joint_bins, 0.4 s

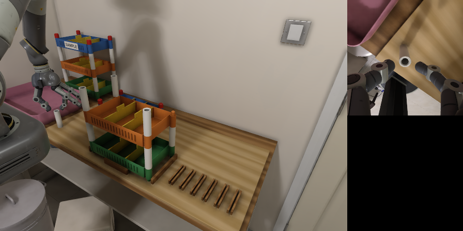R joints -22 46 32 105 -54 49 116, 429 383 927, 3 -5 -100, 64 -77 6, 37, tips 0 -31 176, 30 124 157, 0 29 178, -30 124 157. Torso joints 856. Camera -60 -571 1422, 74 45 -50, 53 -85 3

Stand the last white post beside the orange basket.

124 135 122 129 124 115 137 50 128 131 127 128 127 130 128 124 127 128 126 129 128
